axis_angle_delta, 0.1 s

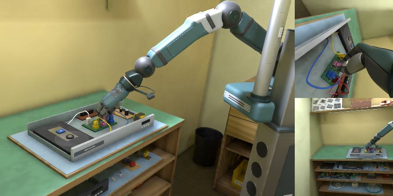R 78 719 56, 42 22 -88, -54 84 -4, 4, tips 15 33 124, 16 59 126, 7 44 67. Base. Camera -882 891 490, 89 -31 -33, -29 -95 10

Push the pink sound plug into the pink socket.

position: 0.1 0.2 -0.2; rotation: 0.43 -0.73 -0.53 0.2; gripper: 0.0; thumb: 0.0 0.7 -0.2; index: 0.1 -0.7 -0.2; middle: 0.0 0.0 -0.1
base: 0.0 0.0 0.0
